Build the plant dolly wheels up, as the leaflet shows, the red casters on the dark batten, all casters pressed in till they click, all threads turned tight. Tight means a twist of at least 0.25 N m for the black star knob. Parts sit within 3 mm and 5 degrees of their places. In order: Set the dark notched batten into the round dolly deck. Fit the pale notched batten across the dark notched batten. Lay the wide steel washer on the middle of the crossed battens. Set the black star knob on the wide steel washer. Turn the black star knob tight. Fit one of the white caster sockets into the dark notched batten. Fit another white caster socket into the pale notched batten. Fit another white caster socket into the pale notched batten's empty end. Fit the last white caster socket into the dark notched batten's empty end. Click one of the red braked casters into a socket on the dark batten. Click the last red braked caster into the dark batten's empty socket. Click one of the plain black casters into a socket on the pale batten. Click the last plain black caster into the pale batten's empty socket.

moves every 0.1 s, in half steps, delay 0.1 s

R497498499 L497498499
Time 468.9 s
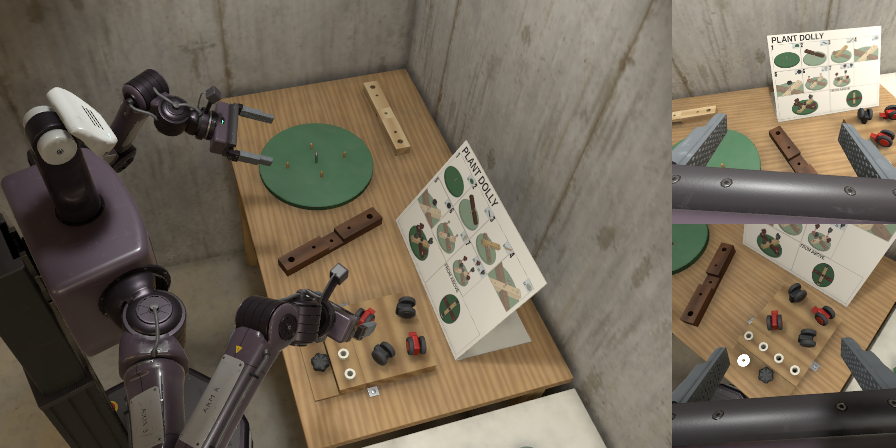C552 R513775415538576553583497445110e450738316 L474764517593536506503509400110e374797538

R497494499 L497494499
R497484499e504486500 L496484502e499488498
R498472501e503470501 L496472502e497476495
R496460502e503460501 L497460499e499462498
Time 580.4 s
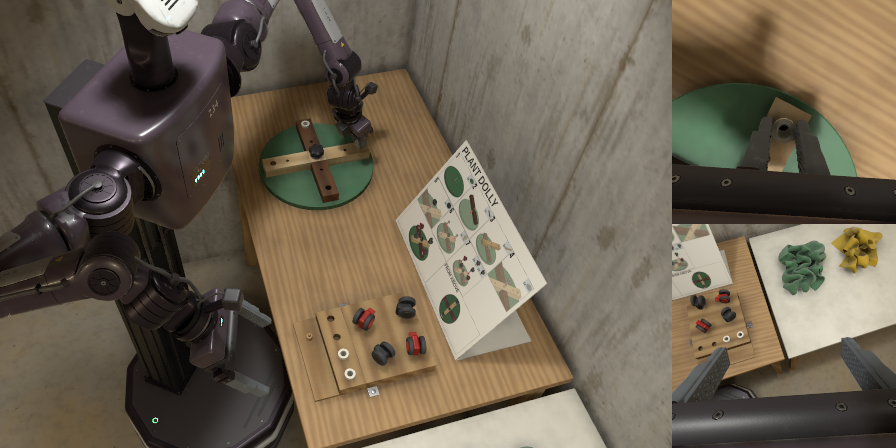C552 R480740374565576500503497400110e362703368 L528833585525595520562500422022e480702599

L497510499
L497510499
L497510499
L497510499
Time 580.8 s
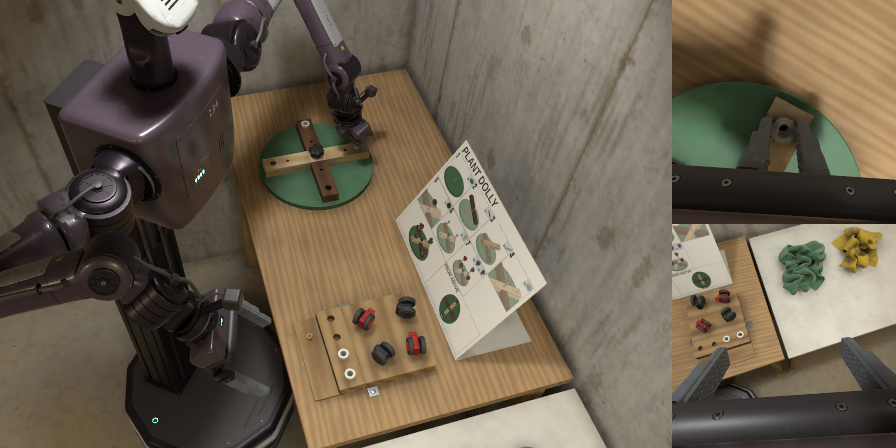C552 R480740374565576500503497400110e362703368 L528835585525595520562500422022e480704598

hold
hold
L498498501
hold
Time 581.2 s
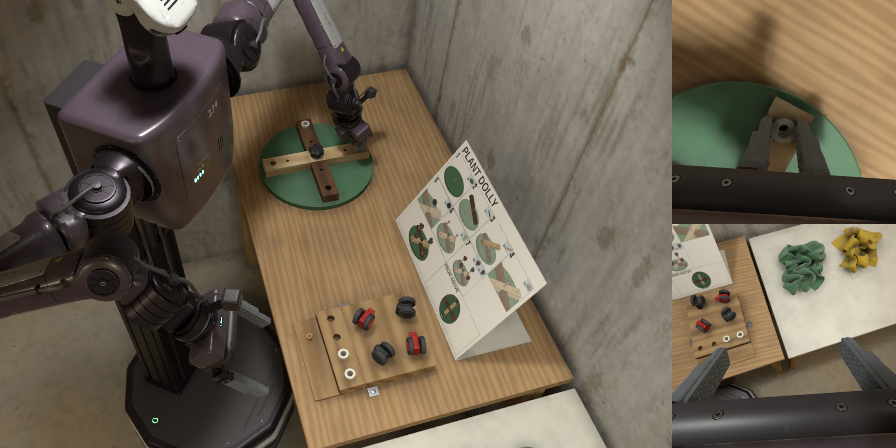C552 R480740374565576500503497400110e362703368 L528836585525595520562500422022e481705598

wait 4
L497498499500500500514
L497496499
hold
hold
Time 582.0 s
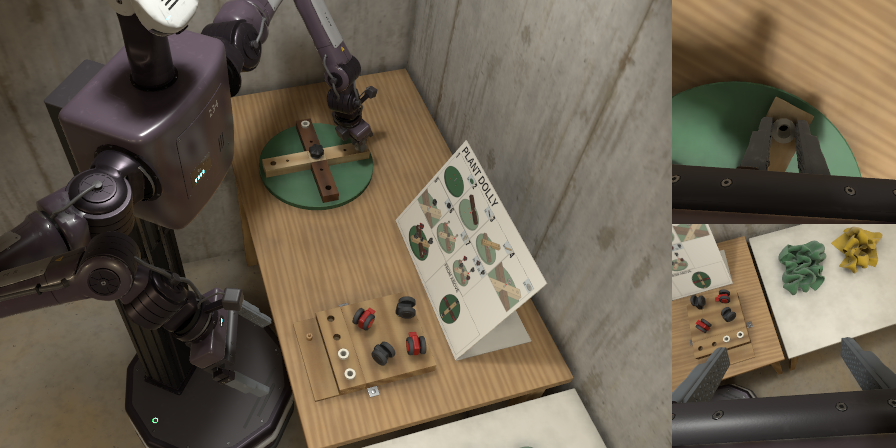C552 R480740374565576500503497400110e362703368 L528836585525595520562500422022e481705598

hold
hold
hold
hold
L499482498500502500500
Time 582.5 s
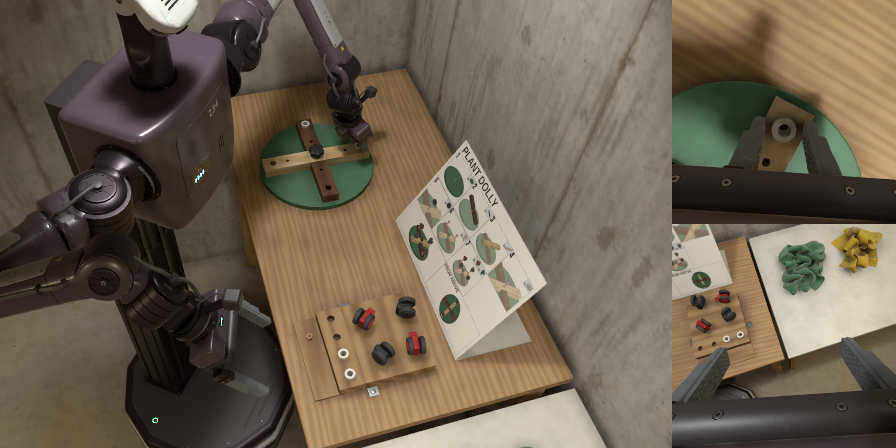C552 R480740374565576500503497400110e362703368 L528836585525595520562500422036e481704598

L497466495500504500500
L495462476500508500500
L494466452499512503500
L492472421500518504500
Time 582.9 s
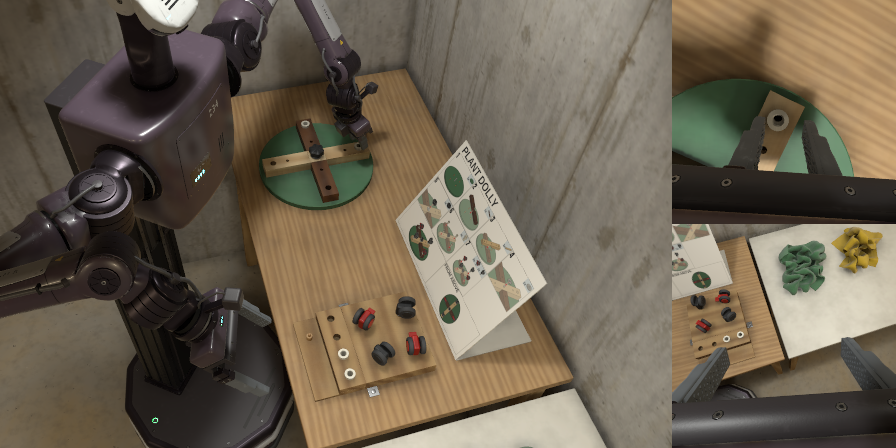C552 R480740374565576500503497400110e362703368 L527829582525595518559500419036e479700599

L489480396500526504500
L488486381497534504500
L486490373497538504500
L487492370496540502500
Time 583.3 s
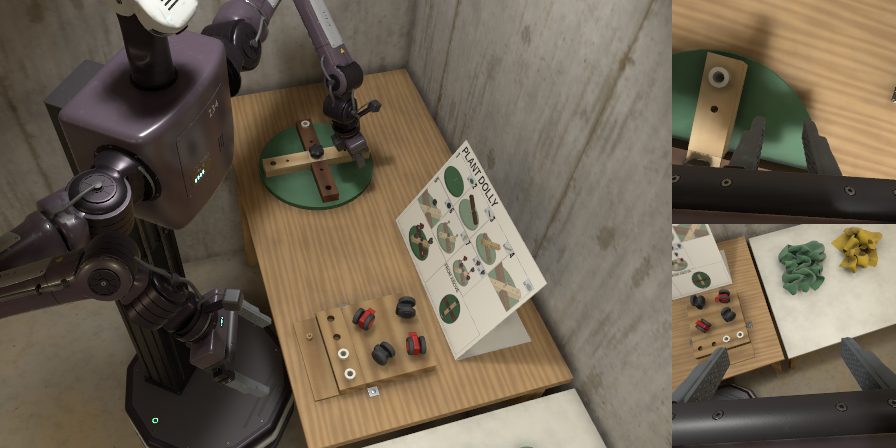C552 R480740374565576500503497400110e363703368 L525825558525596512540501408036e481704598

L487492370496542500503
L487494370495544498500
L486494368496546497504
L486494368497546499500
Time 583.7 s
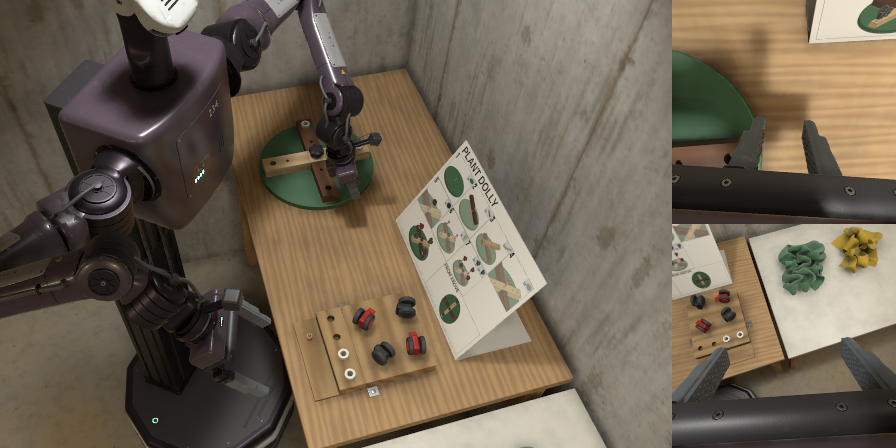C552 R480740374565576500503497400110e362703368 L523824530528596501508498400040e487717595

L486492368497546499500e551584446
L486494368497548499500
L486494368497548499503
L484494372500546500500
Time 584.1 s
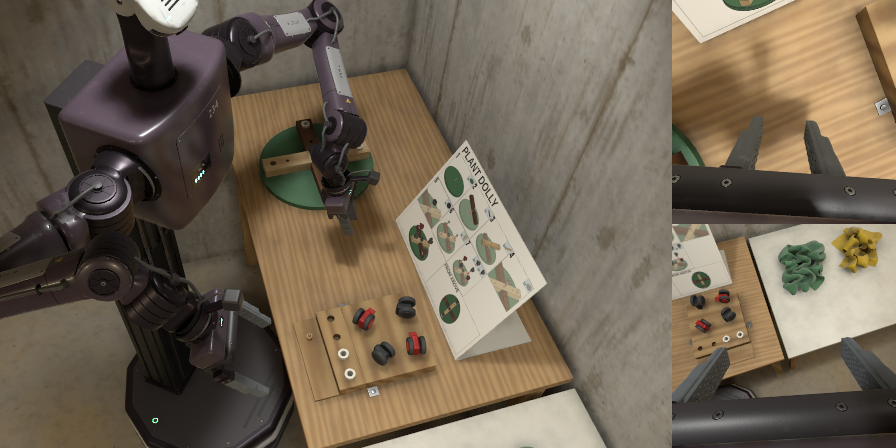C552 R480740374565576500503497400110e362703368 L520823500526596489472497404043e498736584

L484492372499544498500
L485492371500542500500
L484492372503542501500e553530378
L484494372502540499500e560498372
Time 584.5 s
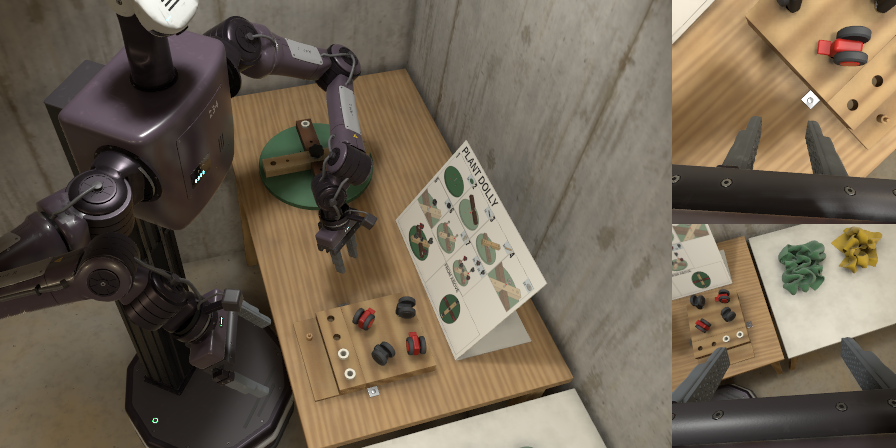C552 R480740374565576500503497400110e362703368 L517821472521596481442497419043e508750562

L484496372502538499503e555478372
L487500375501536497500e535482378
L488506381498534496500
L490518398498528496500
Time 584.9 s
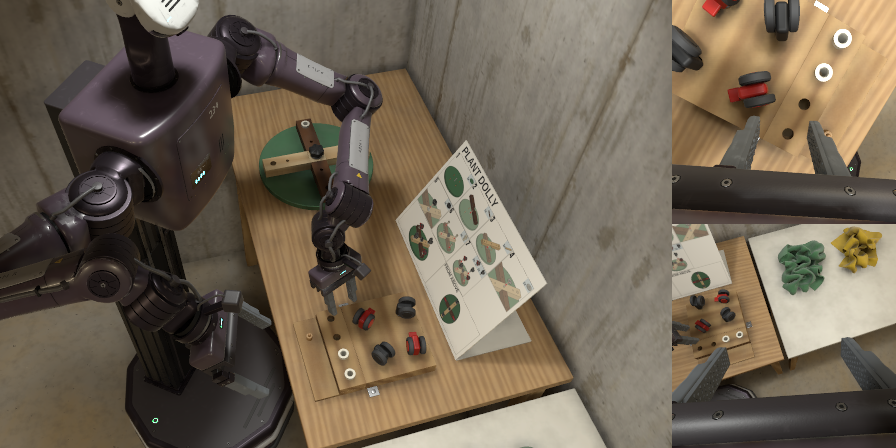C552 R480740373565576500503497400110e362703368 L514821443517596478421500439046e519748534

L497526421498520496500
L501530453497510499500
L503528479
L500518496
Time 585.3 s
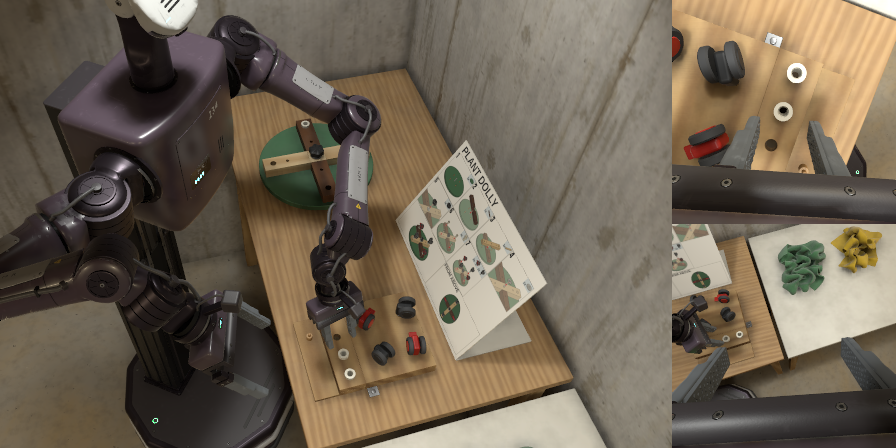C552 R480740373565576500503497400110e362703368 L514827428515596475414501450046e518750519

hold
hold
L499498503
hold
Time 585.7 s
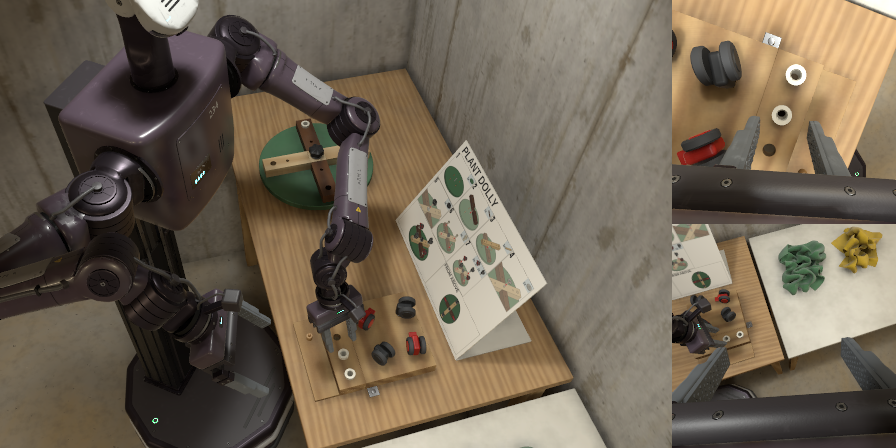C552 R480740373565576500503497400110e362703368 L514829427515596475414500449046e517750518

hold
L500498504
L501498506
hold
hold
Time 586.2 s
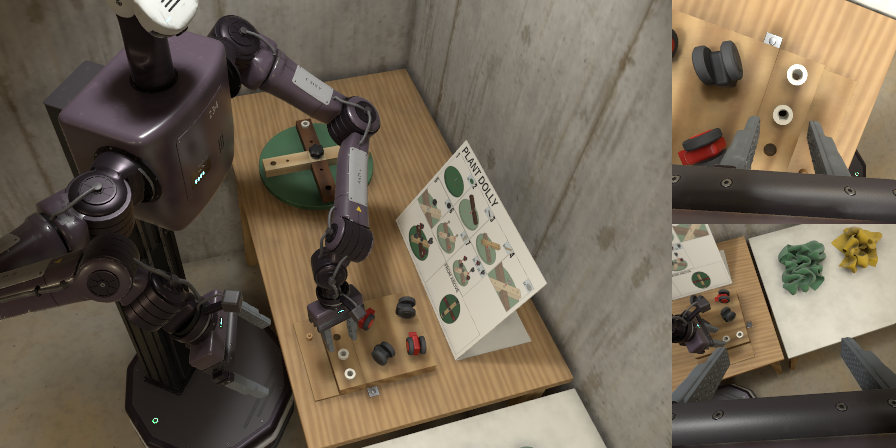C552 R480740373565576500503497400110e362703368 L514829428515596475414500449046e517750519

hold
L502512499500500500494
L506524495500500500488
L505532493
L505534493
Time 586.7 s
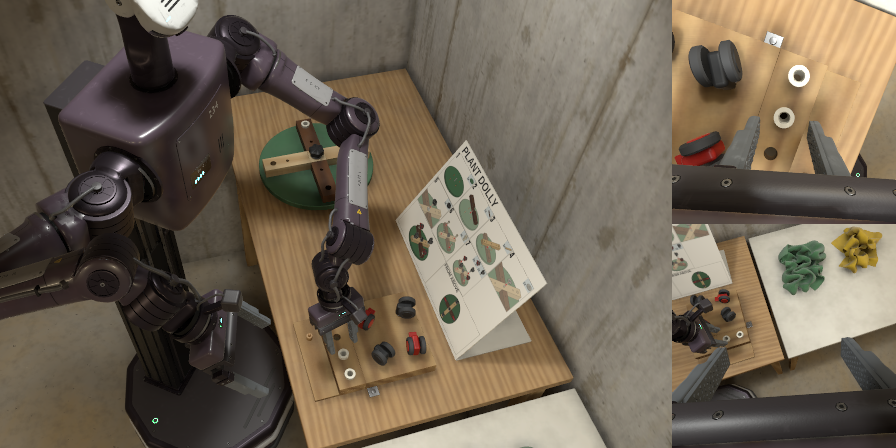C552 R480740373565576500503497400110e362703368 L515832427515596475414500449046e517751518

L503530496
L502520499
L500508500
hold
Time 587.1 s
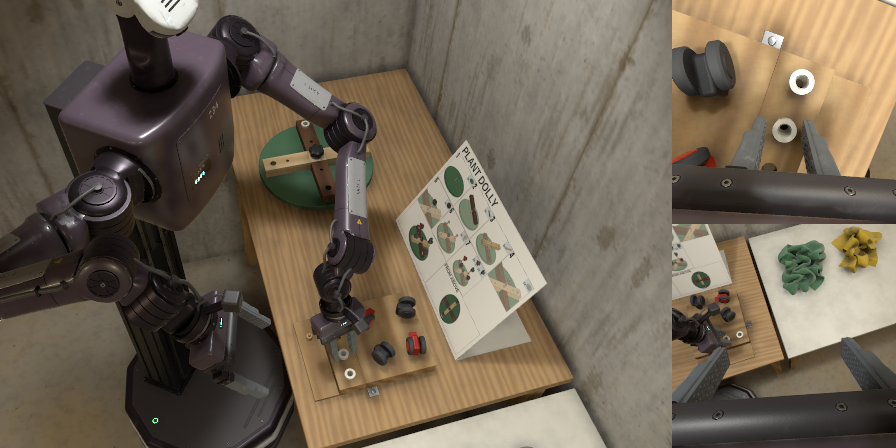C552 R480740373565576500503497400110e362703368 L516838425515596475414500449034e515753516

hold
L499498503499500498466
hold
hold
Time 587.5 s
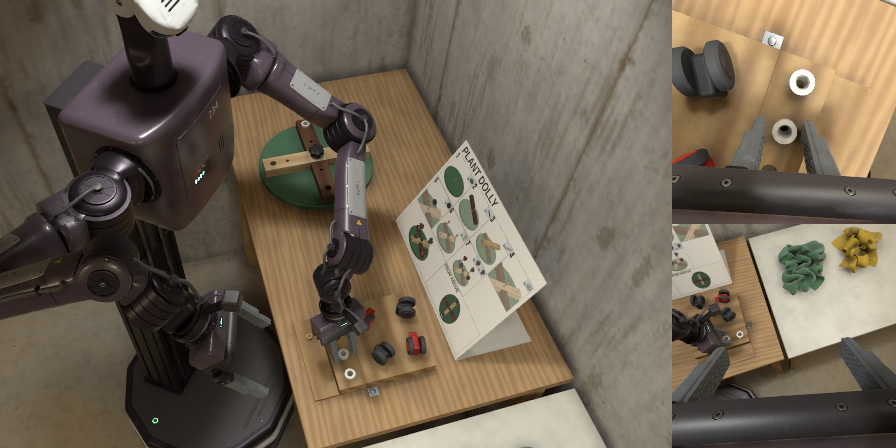C552 R480740373565576500503497400110e362703368 L516839425516595475414501449034e515753516

hold
hold
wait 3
L498482501
L499462503500498500500
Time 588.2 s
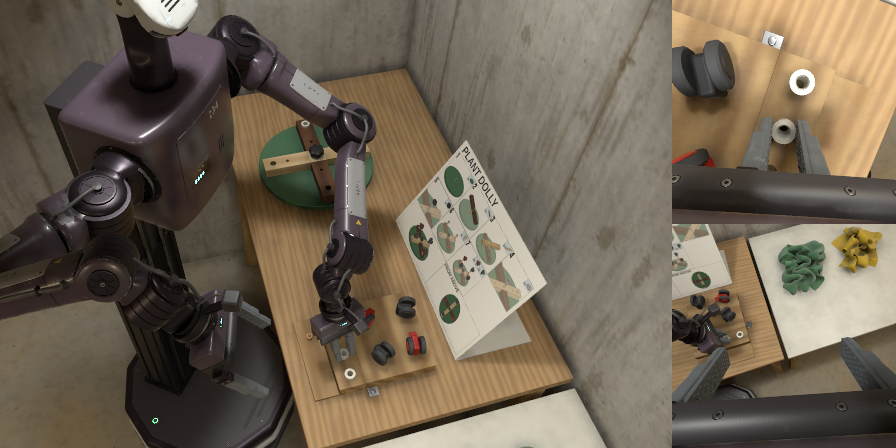C552 R480740373565576500503497400110e362703368 L516839425516595475414501449022e515753516

L497438508499492503500
L497424517501484506500
L500426536501478506500
L504438558501474506500e518476531
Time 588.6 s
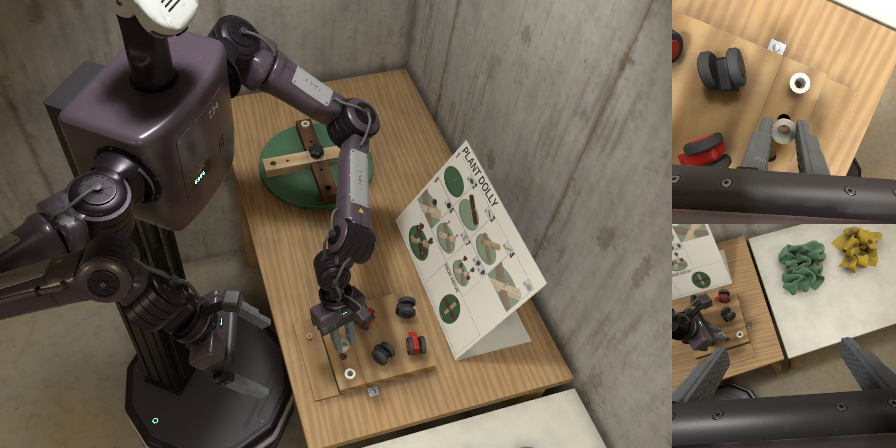C552 R480740373565576500503497400110e362703368 L515827427515596475417499444022e517750518

L512456579501472506500e529456550
L519472593500468504500e532440565
L519486611497462504500e519450589
L514494623496456504500e499474610
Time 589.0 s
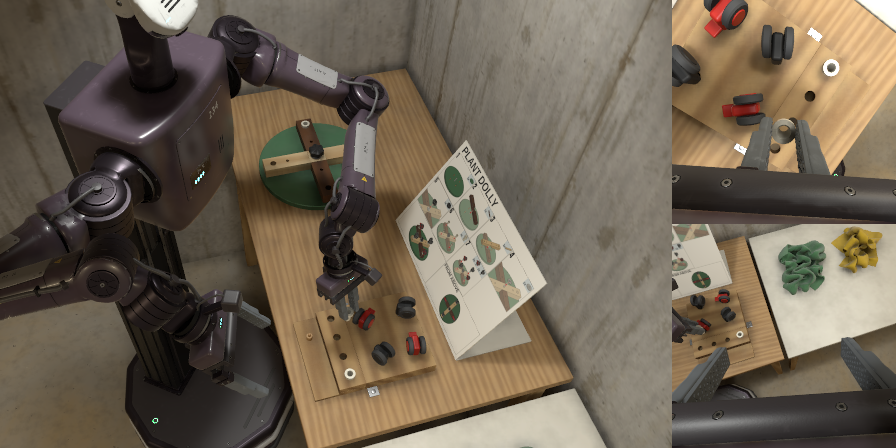C552 R480740373565576500503497400110e362703368 L518816442517596479431496428022e523741529

L508500630493450504500
L504506630493446504500
L498508631493444504500
L491508630494442505500
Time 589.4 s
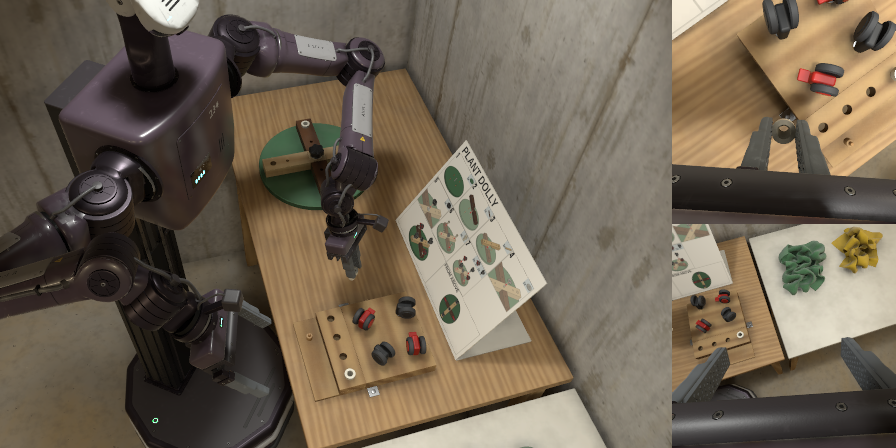C552 R480740374565576500503497400110e362703368 L521816470522596481463490408022e519737555

L482508630496440506500
L473510630496438506500
L462510626496438506500
L452508624498438505500
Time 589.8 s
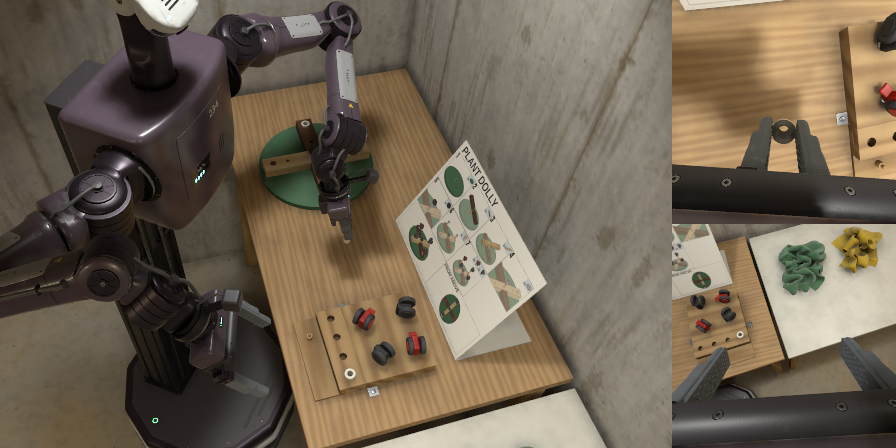C552 R480740374565576500503497400110e362703368 L517818498525596488508485401022e506731579

L441508621503438505500
L432508616505440506500
L424508611511442508500
L417508608516442510500
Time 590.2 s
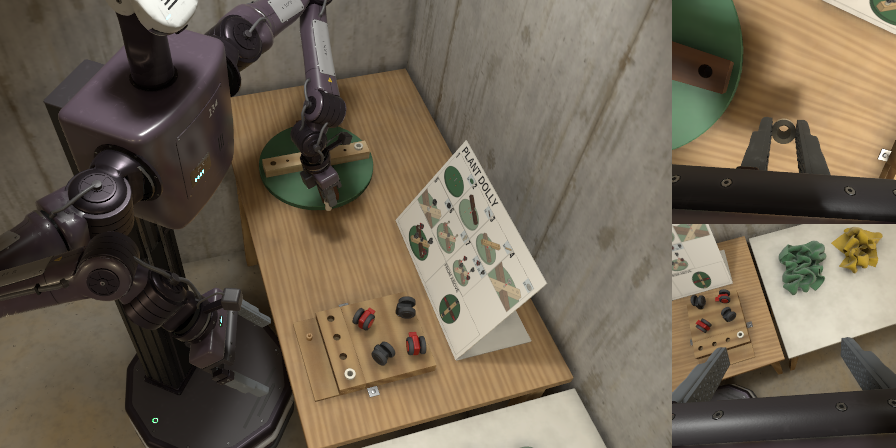C552 R480740374565576500503497400110e362703368 L505820524524597500553487416022e490719594

L411510604518444509500
L409510601517450507500
L409510592513456505500
L415512580509462500500
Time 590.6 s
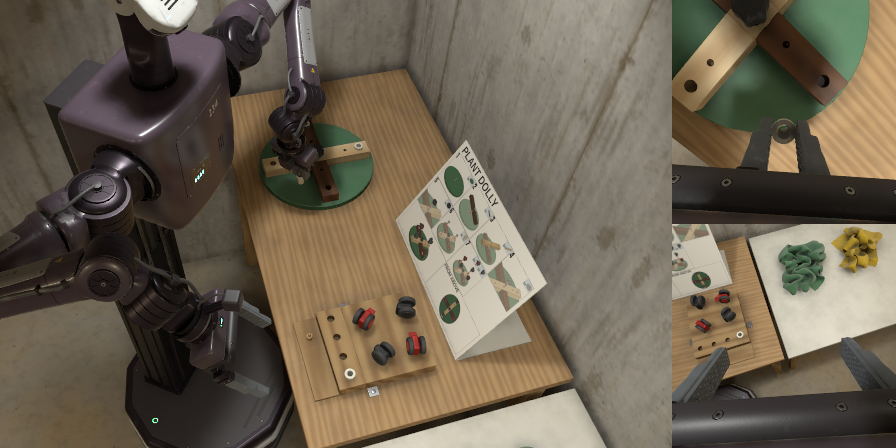C552 R480740374565576500503497400110e362703368 L486822547513597520583500444022e482711598

L423514565505472497500
L435516554504480496500e483466502
L462518541503488496500e494486501
L487518529e500498500
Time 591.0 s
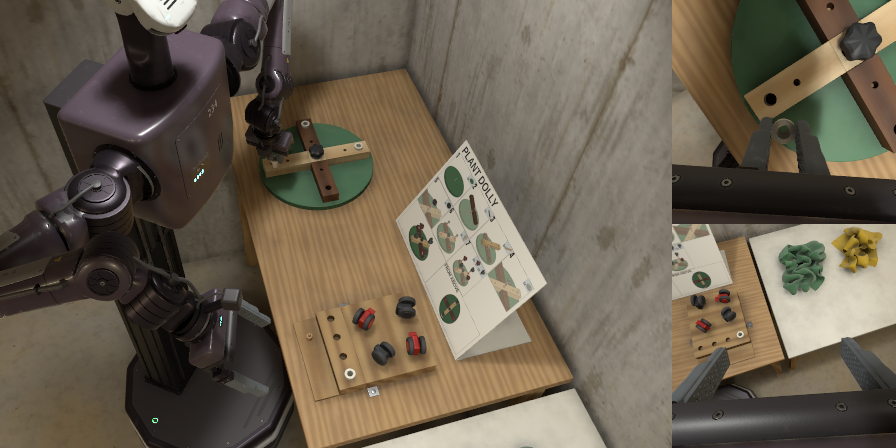C552 R480740374565576500503497400110e363703368 L469825562509596528594502465022e476701599

L497512513
hold
hold
hold
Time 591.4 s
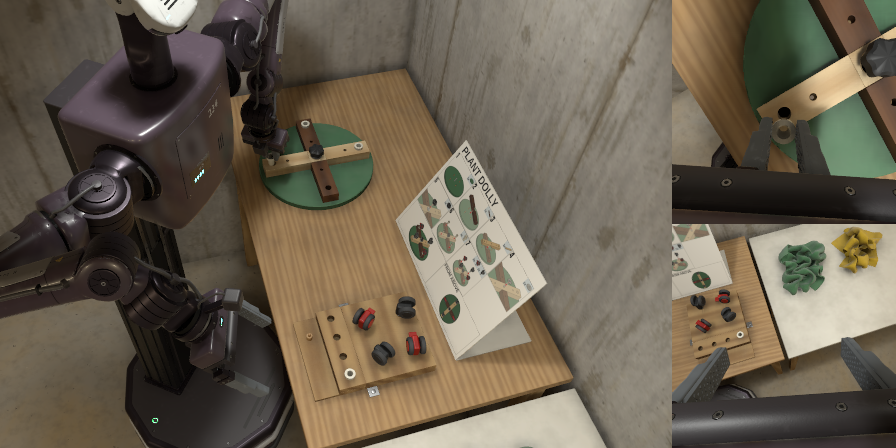C552 R480740374565576500503497400110e363703368 L468828566509595528594501467022e476701599

hold
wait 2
L497500499
hold
L497500499
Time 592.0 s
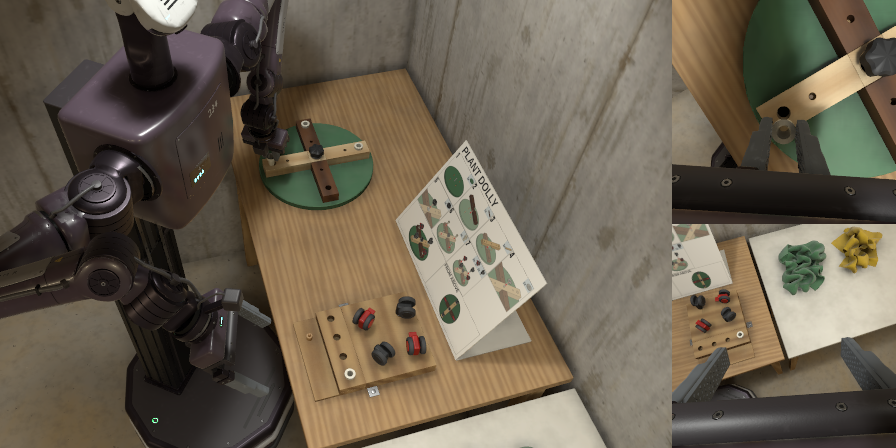C552 R480740374565576500503497400110e363703368 L468828566509595528594501467022e477701599

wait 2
L499500503
L502502508500498500500
L502502513
L502502513
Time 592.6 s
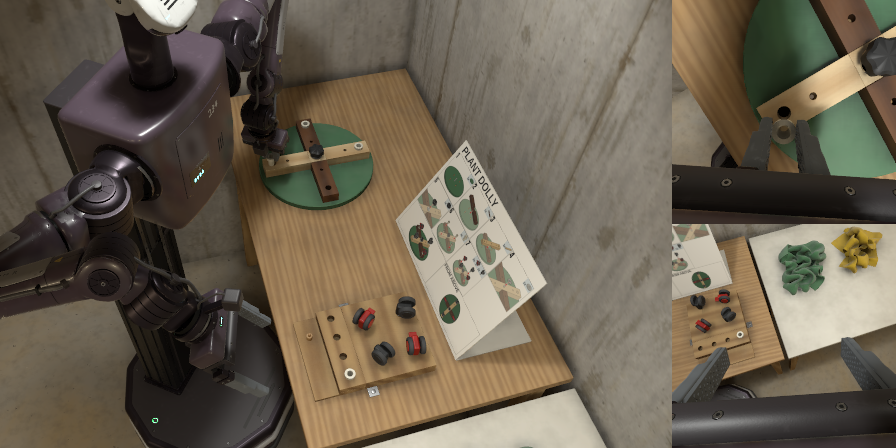C552 R480740374565576500503497400110e363703368 L468828566509595528594501467022e477701599

L501502511499500498500
L502504508
L500506509
L500508504
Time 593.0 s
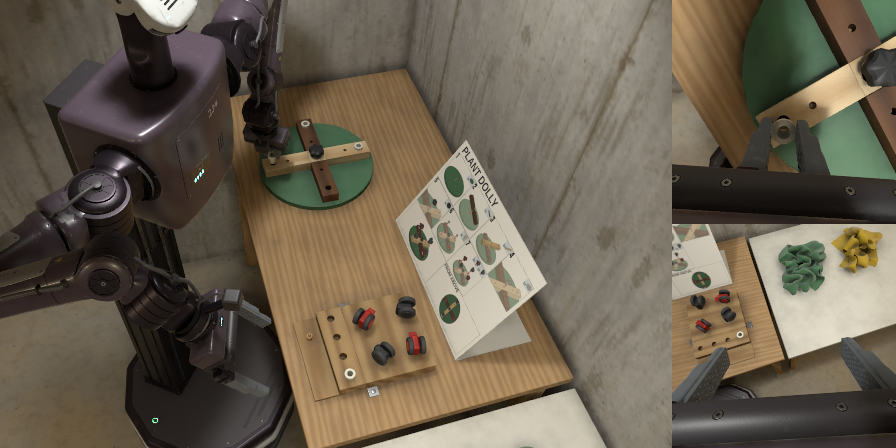C552 R480740374565576500503497400110e363703368 L469829569509595528595500468022e476700599

L499510503
L498512501
L498512501
L498510501
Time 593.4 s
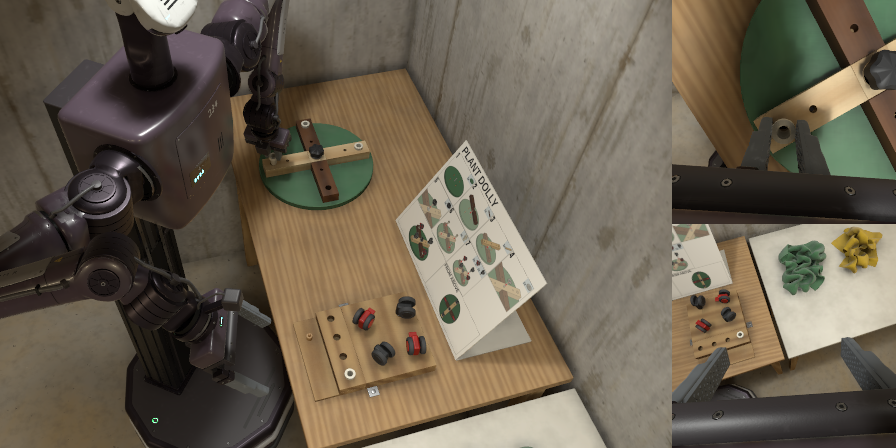C552 R480740374565576500503497400110e363703368 L469831569509596528595500468022e477702599

L498510501
L498510501
L498510501
L499510498
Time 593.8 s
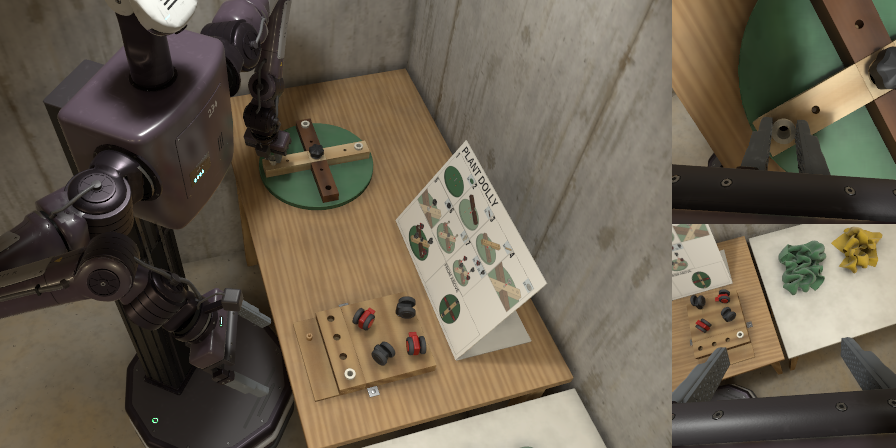C552 R480740374565576500503497400110e363703368 L469834569509596528595500468022e478704599

L498512501
L500512500
L498508501
L498500501
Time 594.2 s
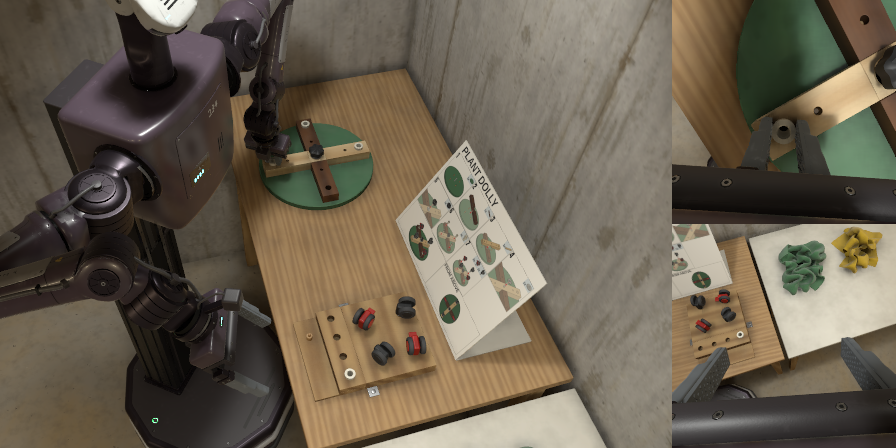C552 R480740374565576500503497400110e363703368 L469836569509595528595501468022e479707599

hold
hold
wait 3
L498498501500500500514
L500496500
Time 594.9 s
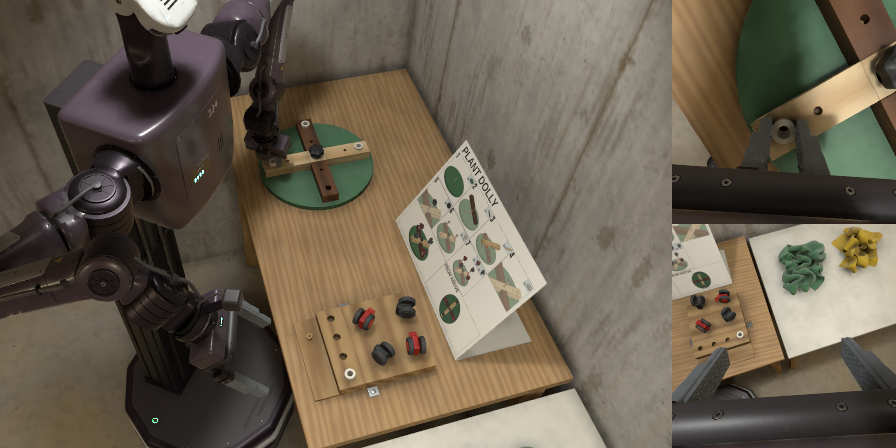C552 R480740374565576500503497400110e363703368 L469836569509596528595500468022e479707599

hold
hold
hold
hold
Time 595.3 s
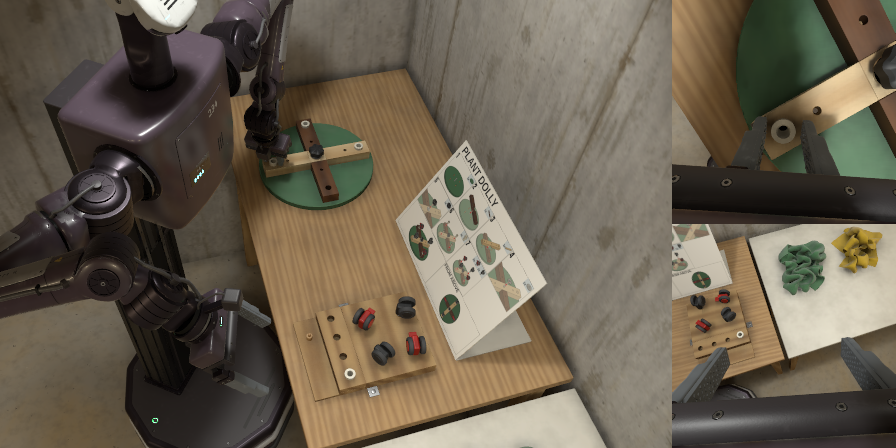C552 R480740374565576500503497400110e363703368 L469836569509596528595501468036e479707599

hold
hold
L497482499500502500500
L499468494500504500500
L510464479499508503500
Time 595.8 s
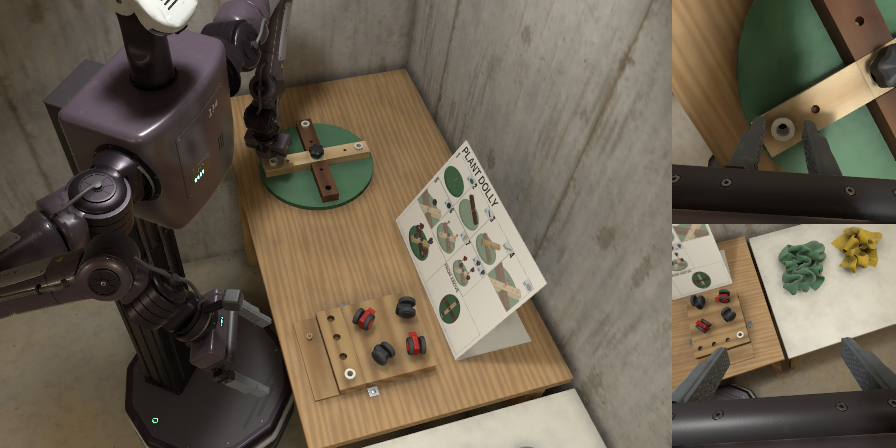C552 R480740374565576500503497400110e363703368 L469833569509596528594501467036e479705599

L525468461497516504500
L547476446496522504500
L567482438495528503500
L582486426493536499500
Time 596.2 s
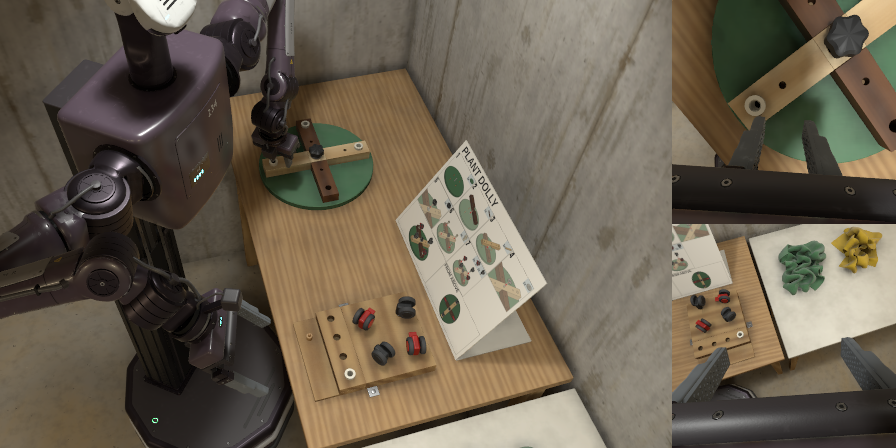C552 R480740374565576500503497400110e363703368 L477827559510596524589502454036e477702599

L584490412489542496500
L584494400488548493500
L582494395487554491503
L577494390487558491500
